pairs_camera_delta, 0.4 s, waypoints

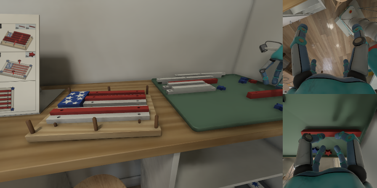R 466 -38 438, 0 91 42, 83 24 -51, 38, tips 0 -26 123, 26 0 123, 0 26 124, -26 0 123. L -353 17 -40, 0 91 41, 79 -25 56, 126, tips 0 73 123, 73 0 123, 0 -73 123, -73 0 123. Base. Head -38 24. Camera 202, 0 -91 -41

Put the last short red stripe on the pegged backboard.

R: position x=+4 y=+0 z=+0 rotation rx=-0.1 ry=+0.7 rz=-0.2 grip=-1 thumb thumb_x=+0 thumb_y=+0 thumb_z=+0 index index_x=+0 index_y=+0 index_z=+0 middle middle_x=+0 middle_y=+0 middle_z=+0 ring ring_x=+0 ring_y=+0 ring_z=+0 | L: position x=+0 y=+0 z=+0 | base forward=+0 left=+0 turn_left=+0.0
